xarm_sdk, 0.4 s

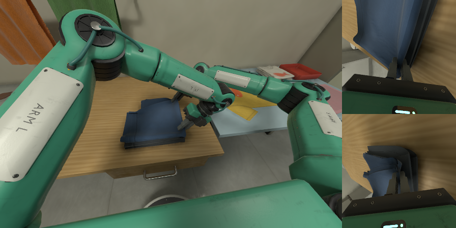R 628 -108 840, 0 62 -79, 0 -79 -62, 7. L 430 -107 843, 0 62 -79, 0 -79 -62, 11. Base. Head -9 46. Camera 135 -14 1251, 69 -10 -72, -15 -99 0
right.set_servo_cartesian([627.5, -107.7, 839.6, -142.0, 0.0, 0.0])
right.set_gripper_position(53)
left.set_servo_cartesian([430.4, -107.4, 842.8, -141.9, 0.1, 0.1])
left.set_gripper_position(83)
base.move(0.0, 0.0, 0.0)
head.move(-8.6, 45.8)

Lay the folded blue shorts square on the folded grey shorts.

right.set_servo_cartesian([627.4, -108.4, 839.6, -142.0, 0.0, 0.0])
right.set_gripper_position(308)
left.set_servo_cartesian([430.4, -107.3, 843.0, -141.8, 0.1, 0.1])
left.set_gripper_position(297)
base.move(0.0, 0.2, 0.0)
